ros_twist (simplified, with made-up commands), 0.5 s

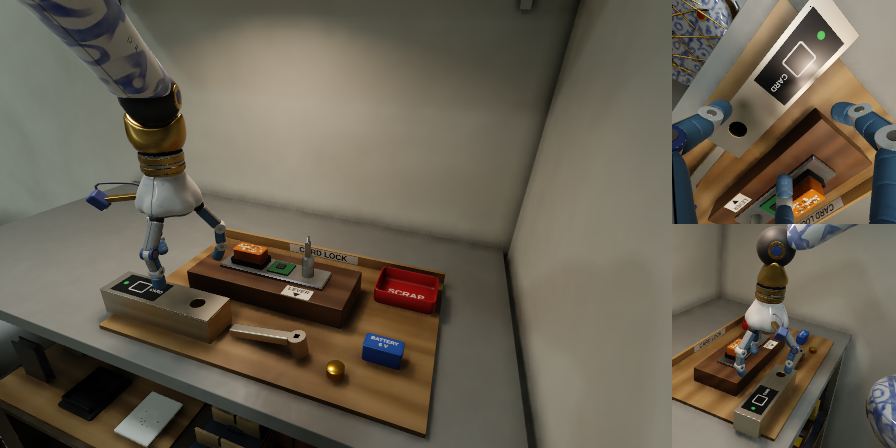R 495 145 106, 1 0 -100, 100 6 1, 100, tips 0 -61 147, 49 28 147, -48 28 147. Camera 56 -186 411, 89 15 -43, 19 -98 4

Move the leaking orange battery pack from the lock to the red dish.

twist: {linear: {x: 0.104, y: -0.115, z: 0.026}, angular: {x: -0.02, y: 0.02, z: 1.62}}
gripper: {position: 0.098}
thumb: {thumb_x: 0.000, thumb_y: 0.003, thumb_z: 0.000}
index: {index_x: 0.000, index_y: 0.000, index_z: 0.000}
middle: {middle_x: 0.000, middle_y: 0.000, middle_z: 0.000}
